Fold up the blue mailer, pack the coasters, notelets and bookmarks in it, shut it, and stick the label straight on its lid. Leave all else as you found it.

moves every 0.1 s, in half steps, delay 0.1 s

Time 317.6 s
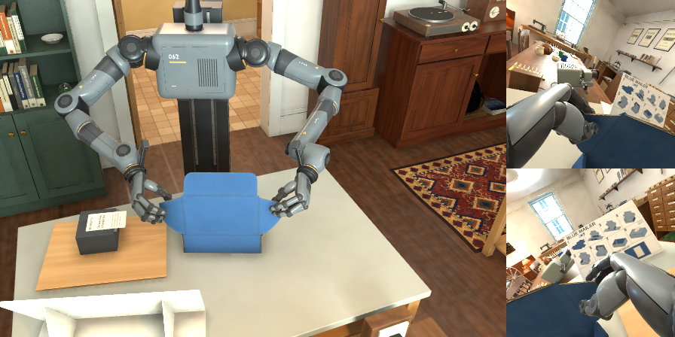C536 R439715499585542469466500406032t517522623i526571625m506572624r485570621e344690601 L514714498415543469465500594000t517464623i524450624m506448623r486457556e569676621

Rt500504500i500495500m500495500r500495500
Rt500503500i500495500m500495500r500495500 Lt503486495
Rt500503500i500495500r500495500 Lm500507496
Rt500503500i499495500m500495500r500495500
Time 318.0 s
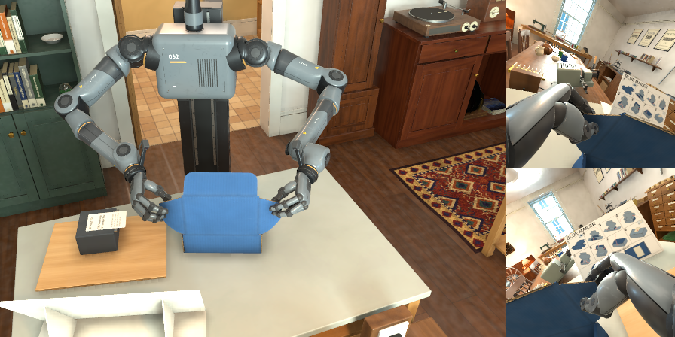C536 R439715499585542469466500406024t517526623i525565625m506567624r486565621e344690601 L514714498415543469465500594000t517464623i524450624m506448623r486457556e569676621

Rt500504500i499495500m500495500r500495500
Ri499494500r500495500
Rt500504500i499494500m500495500r500495500
Rt500504500i499494500m500495500r500495500
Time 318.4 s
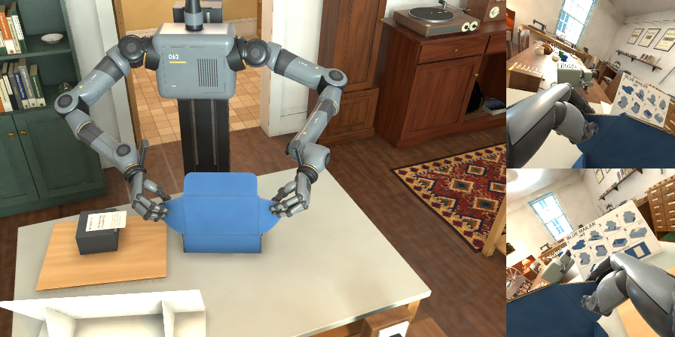C536 R438715499585542469466500406014t517530623i525559625m506561624r486559621e344690601 L514714498415543469465500594000t517464623i524450624m506448623r486457556e569676621

Rt500504500i499494500m500495500r501494500
Rt500504500i499494499m500495500r500500499
Rt500504500m500495500r500501499
Rt500504500i500498500m500495500
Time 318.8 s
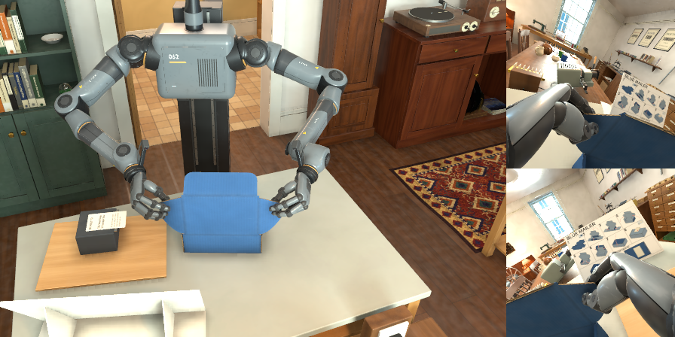C536 R438715499585542469466500406003t517534623i524552625m506555625r487557621e344690601 L514714498415543469465500594000t517464623i524450624m506448623r486457556e569676621

Rt500501500m500500499
Rt500506498i500496498m500499499
R500500500t501511496i499493496m500498498r500499500
Rt502515495i499491496m500496498
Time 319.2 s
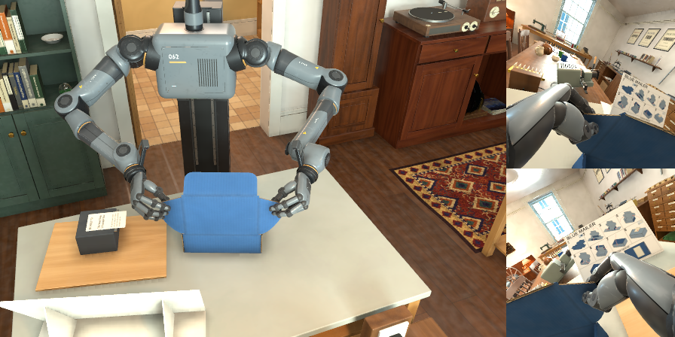C536 R439715499585542469466500406000t517536623i524551624m506554624r486558621e344690601 L513714498415543469466500594000t517464623i524450624m506448623r486457556e569676621

Rt502513495
Rr500498499
Rm500496498
Ri499491496
Rt502513496r500499500
hold
R501500506500508500500 L489500505500496500500
R501500517500518500500 L490500511500486500500
